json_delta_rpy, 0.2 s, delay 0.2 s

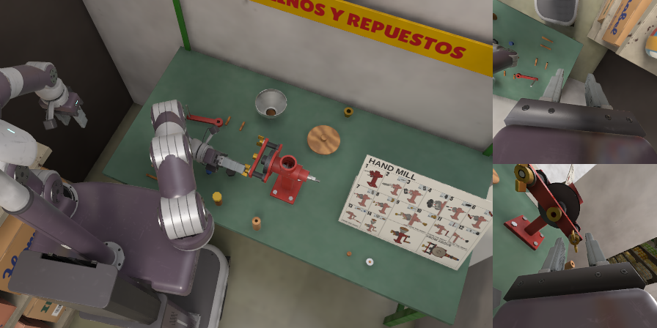R 335 -268 160, -25 -97 0, -39 9 92, 40. L 315 215 383, -1 0 -100, 0 100 0, 42. Base. Camera -230 -439 1515, 39 11 -91, 18 -98 -4

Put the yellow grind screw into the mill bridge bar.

{"right": {"position": {"x": 3.1, "y": 11.0, "z": -0.5}, "rotation": {"roll": 0.0, "pitch": 0.2, "yaw": 0.0}, "grip": 0.49}}
